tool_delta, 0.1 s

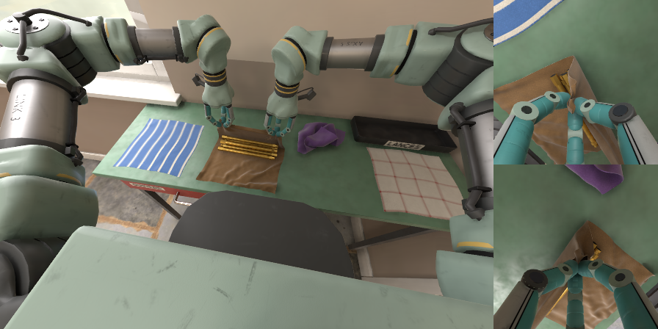R 102 399 403, 1 100 4, -16 4 -99, 1, tips 0 -5 148, 6 7 147, -10 5 148. L -82 391 440, 0 100 3, 16 -3 99, 4, tips 0 4 144, 12 -8 148, -11 -7 148. Base. Head 10 56. Camera 1245, 0 83 56, 100 0 0

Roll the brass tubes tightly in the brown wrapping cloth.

R500505497500500500546t500532476i465477464m539478464 L501494495500500500496t500497498i497503499m502502499 B500500500
